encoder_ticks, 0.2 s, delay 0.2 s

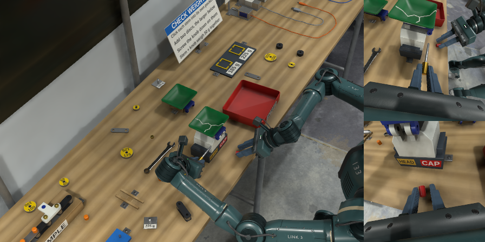R joints 75 35 -86 120 -151 76 75, 513 -58 18, 74 18 -64, 24 -97 0, 26. L joints 74 17 -33 45 -89 102 -72, 603 109 106, -12 -76 -64, -99 15 0, 12. Torso joints 260. Base. Camera 148 1003 1395, 33 -59 -73, -90 -44 -6
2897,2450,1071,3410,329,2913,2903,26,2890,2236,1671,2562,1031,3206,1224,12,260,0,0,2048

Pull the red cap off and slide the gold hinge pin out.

2975,2369,1126,3369,424,3053,2947,51,2889,2236,1671,2562,1031,3206,1223,0,261,0,0,2048
